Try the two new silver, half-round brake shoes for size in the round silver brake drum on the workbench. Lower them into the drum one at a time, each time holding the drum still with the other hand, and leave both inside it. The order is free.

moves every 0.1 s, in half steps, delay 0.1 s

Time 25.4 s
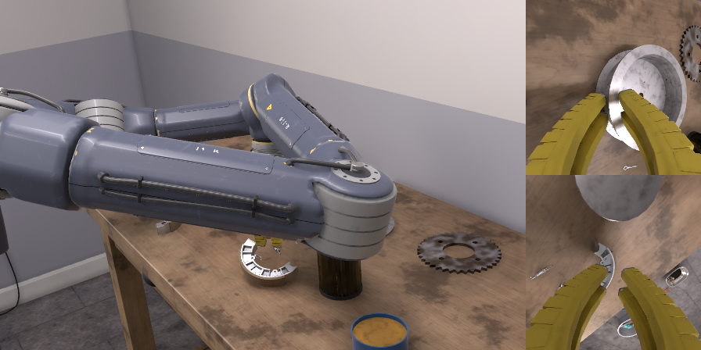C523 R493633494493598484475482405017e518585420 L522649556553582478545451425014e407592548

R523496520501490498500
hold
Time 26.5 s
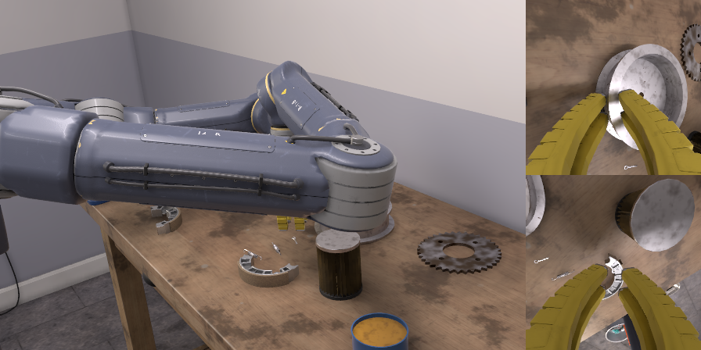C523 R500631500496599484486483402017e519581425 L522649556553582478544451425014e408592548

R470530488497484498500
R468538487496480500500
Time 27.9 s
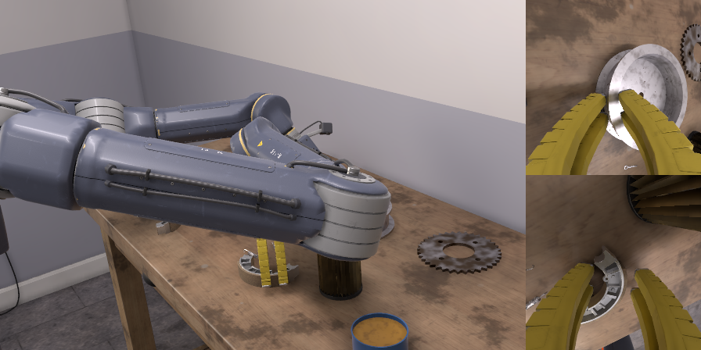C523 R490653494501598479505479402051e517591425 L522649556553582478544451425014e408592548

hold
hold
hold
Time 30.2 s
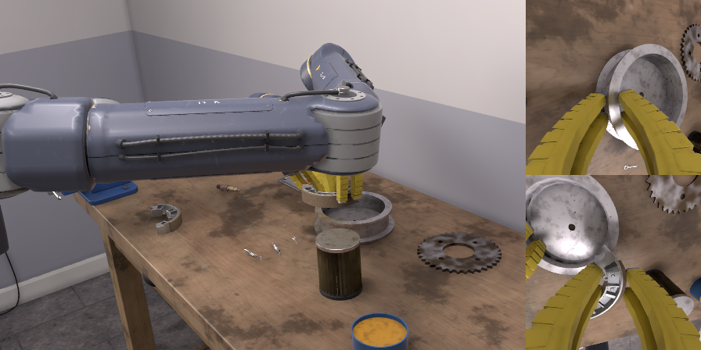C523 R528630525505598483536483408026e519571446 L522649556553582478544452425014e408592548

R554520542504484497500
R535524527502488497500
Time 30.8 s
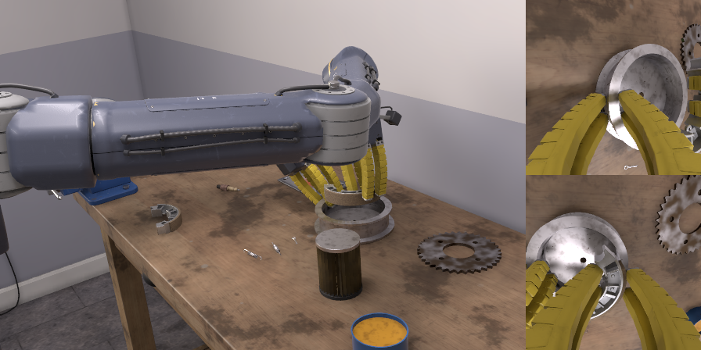C523 R538634533507599486545484412026e517572457 L522649556553582478544451425014e407592548

R499506502500496500500
R500512504501494498500
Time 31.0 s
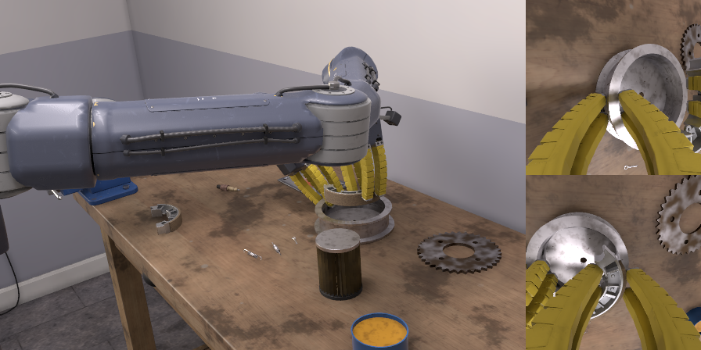C523 R538634533507599486545484412026e517572457 L522649556553582478544451425014e407592548

R500522504
R499526502e497524498
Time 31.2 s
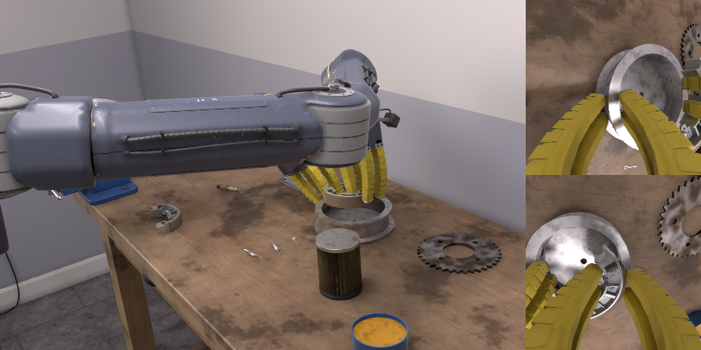C523 R538636533508599486547484413026e517573457 L522649556553582478544451425014e407592548

R498528499
R499524497
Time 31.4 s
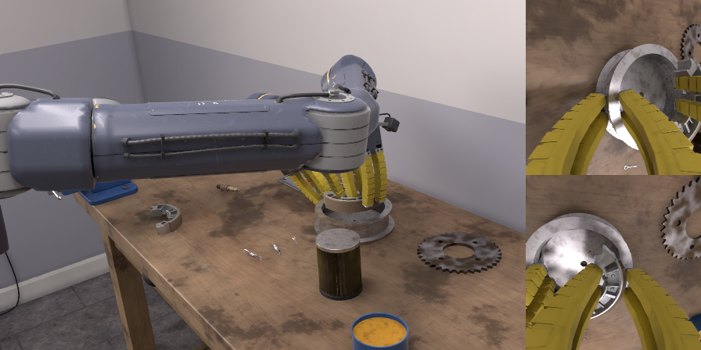C523 R537639533508599486547484413026e517575457 L522649556553582478544451425014e407592548

R501518498
R500514496
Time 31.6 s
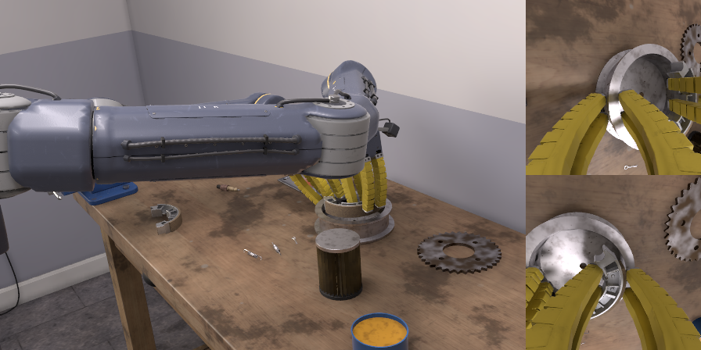C523 R537641533508599486547484413026e516577457 L522649556553582478544451425014e407592548

R499510493
R500508491
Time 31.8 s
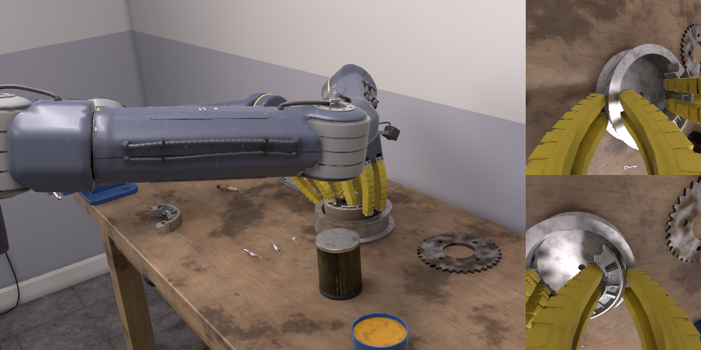C523 R537643533509599486547484413026e516578457 L522649556553582478544451425014e407592548

R500508491
R502510492500500500510
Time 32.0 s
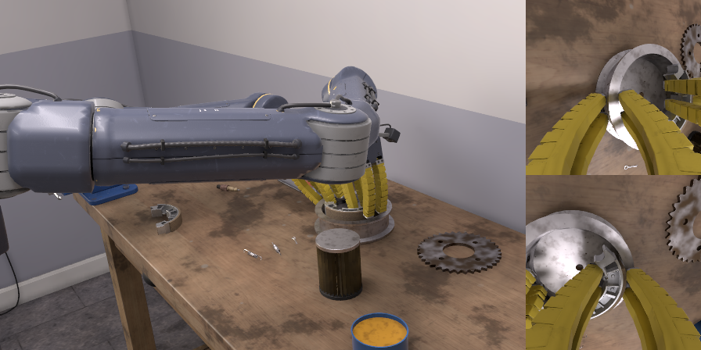C523 R538644532509599486547484413026e516578456 L522649556553582478544451425014e407592548

R502508492
R505506491500500500509
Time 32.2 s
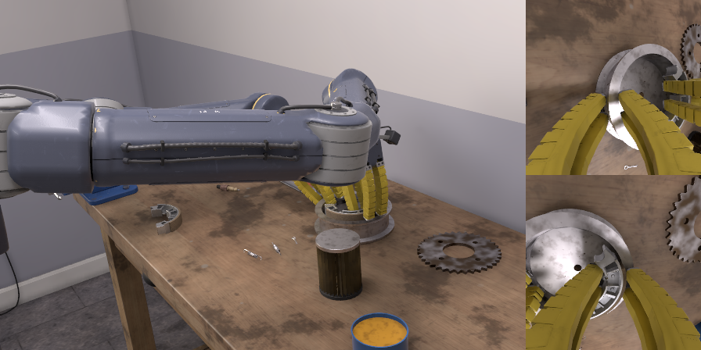C523 R538645531509599487547484413027e517579455 L522649556553582478544451425014e407592548

R506504490497500501500
R505504491494500499510
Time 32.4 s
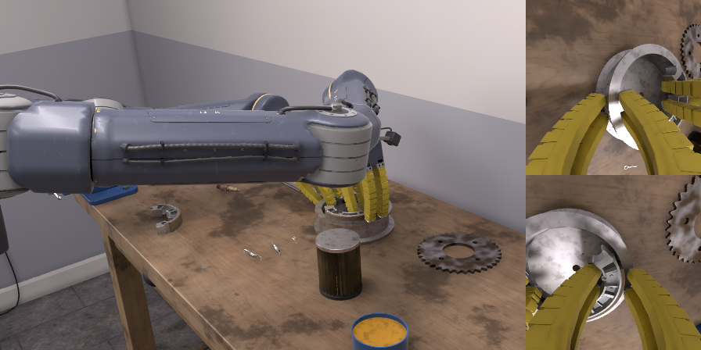C523 R538645531509599486547484413036e517579454 L522649556553582478544451425014e408592548

R505502491493500496500 L501500503
R506502490493500496512
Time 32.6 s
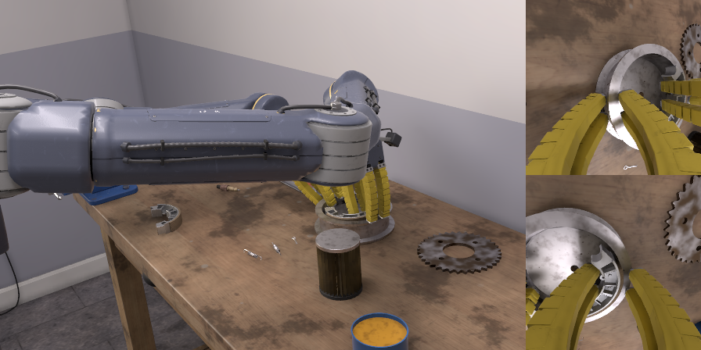C523 R538645530509598484547482414036e517579455 L522649556553582478544451425014e408592548

R508504486
R508506486
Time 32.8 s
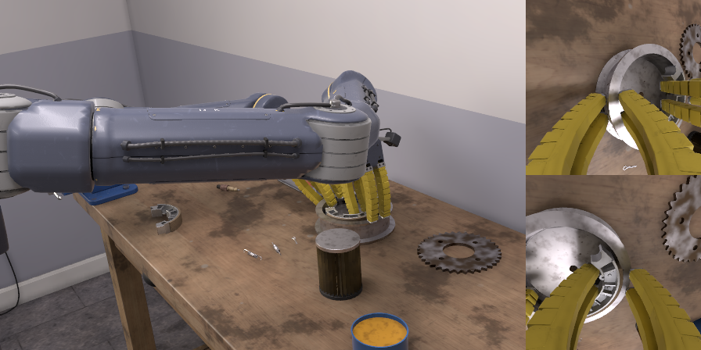C523 R539645530510598483547480414042e517578455 L522649556553582478544451425014e408592548

R503506490
R502510492498500499500
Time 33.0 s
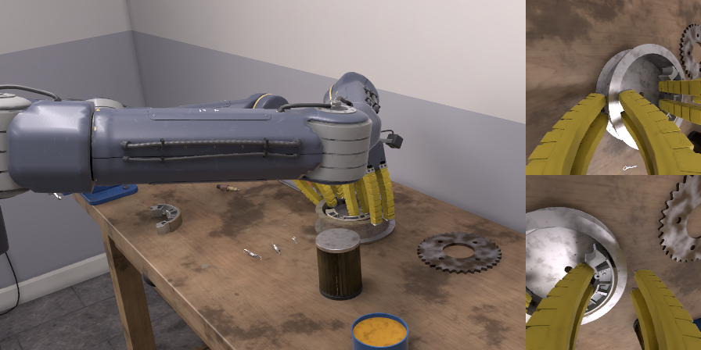C523 R539646529510598483547480414050e517578455 L522649556553582478544451425014e408592548

R501516494
R501520494
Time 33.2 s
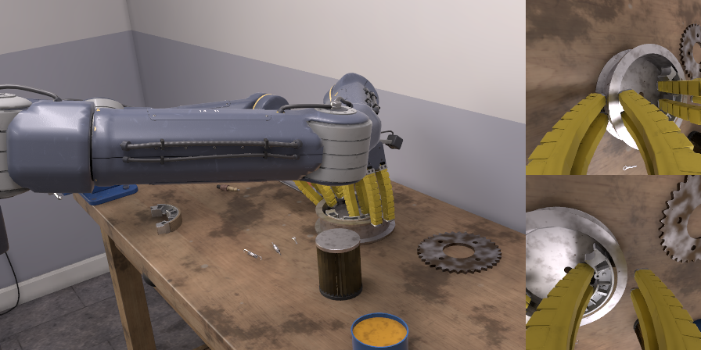C523 R539646529511598483547480414051e517579455 L522649556553582478544451425014e408592548

R503518495
R502514497498500499511
